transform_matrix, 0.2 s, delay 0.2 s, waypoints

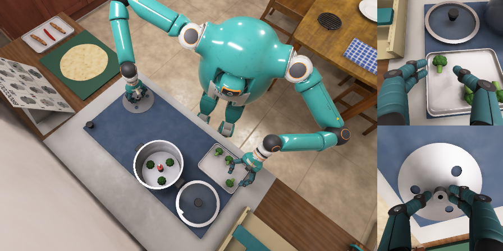R 253 -456 35, 1 0 -100, 80 -61 1, 33, tips 0 -26 145, 12 24 146, -12 24 146. L 498 159 82, 57 -28 -77, -47 -88 -2, 50, tips 0 34 146, 12 -33 147, -12 -33 146. Base. Camera 731 -32 1028, -39 -10 -92, -33 94 4
right matrix: 0.606 0.795 0.013 0.253 0.795 -0.606 -0.003 -0.456 0.006 0.012 -1.000 0.035; gripper: 0.033; thumb: 0.000 -0.026 0.145; index: 0.012 0.024 0.146; middle: -0.012 0.024 0.146
left matrix: 0.673 -0.468 0.573 0.498 -0.372 -0.884 -0.284 0.159 0.639 -0.022 -0.769 0.082; gripper: 0.050; thumb: 0.000 0.034 0.146; index: 0.012 -0.033 0.147; middle: -0.012 -0.033 0.146
base: 0.000 0.000 0.000

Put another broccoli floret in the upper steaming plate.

right matrix: 0.601 0.799 0.013 0.253 0.800 -0.601 -0.005 -0.457 0.004 0.013 -1.000 0.035; gripper: 0.021; thumb: 0.000 -0.019 0.145; index: 0.012 0.018 0.146; middle: -0.012 0.018 0.146
left matrix: 0.673 -0.478 0.565 0.497 -0.380 -0.878 -0.290 0.159 0.635 -0.020 -0.773 0.082; gripper: 0.051; index: 0.012 -0.034 0.147
base: -0.001 0.000 0.000
